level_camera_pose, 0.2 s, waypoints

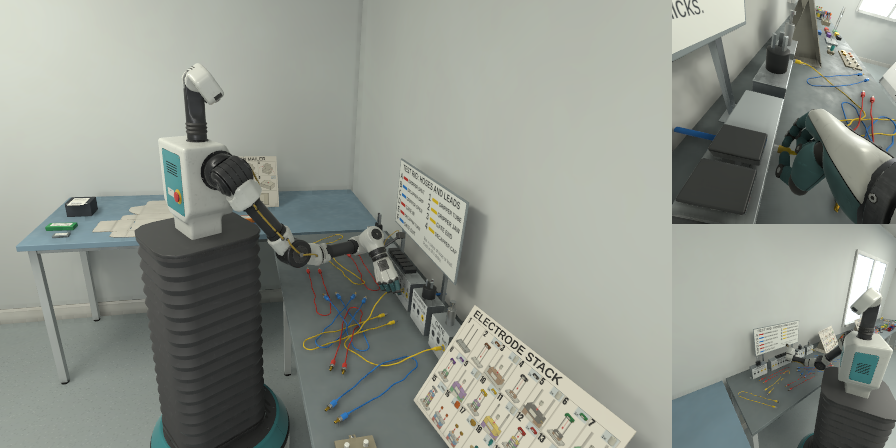R 257 798 1362, 42 91 2, 6 0 -100, 0, tips 15 36 105, 19 56 108, 6 46 62, -10 43 56, -22 42 51. Base. Camera 846, 1 37 93, 100 -4 0
R564700591542591502506500400000t500500500i500500500m500500500r500500500l500500500 B500500500

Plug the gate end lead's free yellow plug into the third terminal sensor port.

R565699590543590505512500401000t506521487i505480484m500500499r500500499
